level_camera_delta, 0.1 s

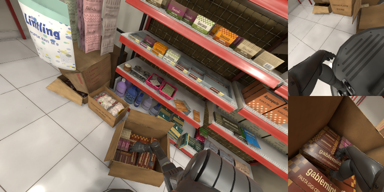R 254 918 237, 1 100 2, -98 0 17, 39, tips 15 21 124, 24 76 125, 6 76 125, -10 41 63, -21 39 57. L -61 745 -222, 34 93 -16, 44 -31 -85, 96, tips 15 12 123, 21 -106 124, 4 -106 125, -13 -107 122, -28 -104 102. Base. Head -48 29. Camera 1049, 25 70 67, 94 -34 0

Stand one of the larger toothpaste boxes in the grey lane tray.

R498500500500500500484t504539485i498480495m499481493r500500497l501500499 L500500500
